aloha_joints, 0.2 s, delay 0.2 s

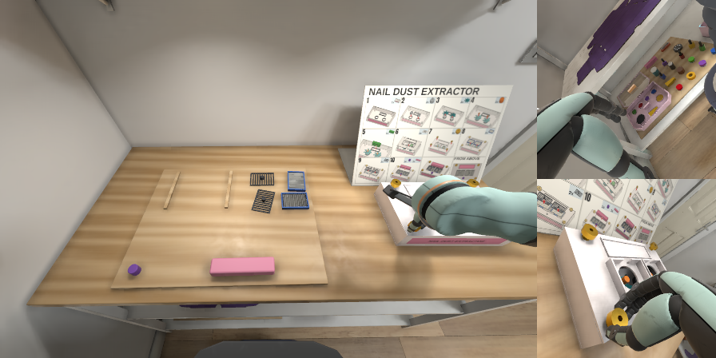R joints 61 88 -61 137 95 -123 169, 405 -351 884, 0 0 -100, 50 -86 0, 17, tips 14 24 105, 21 54 106, 6 52 105. L joints -36 25 -18 81 40 10 -22, 70 331 469, 0 0 -100, -100 0 0, 81, tips 13 10 103, 18 -89 104, 3 -89 105. Torso joints 197. Base. Head 0 38. Camera 171 -1 1315, 66 0 -75, 0 -100 0
[-0.635, 0.437, -0.307, 1.405, 0.690, 0.166, -0.389, 1.00, 0.013, 0.010, 0.103, 0.018, -0.089, 0.104, 0.003, -0.089, 0.105, 1.060, 1.531, -1.073, 2.393, 1.654, -2.152, 2.951, 0.20, 0.014, 0.024, 0.105, 0.021, 0.054, 0.106, 0.006, 0.052, 0.105, 0.197, 0.000, 0.000, 0.000, 0.000, 0.662]

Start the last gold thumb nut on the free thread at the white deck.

[-0.635, 0.437, -0.307, 1.405, 0.690, 0.167, -0.389, 1.00, 0.013, 0.010, 0.103, 0.018, -0.089, 0.104, 0.003, -0.089, 0.105, 1.024, 1.554, -1.046, 2.410, 1.578, -2.074, 2.832, 0.23, 0.014, 0.023, 0.105, 0.020, 0.055, 0.106, 0.006, 0.053, 0.105, 0.197, 0.000, 0.000, 0.000, 0.000, 0.662]
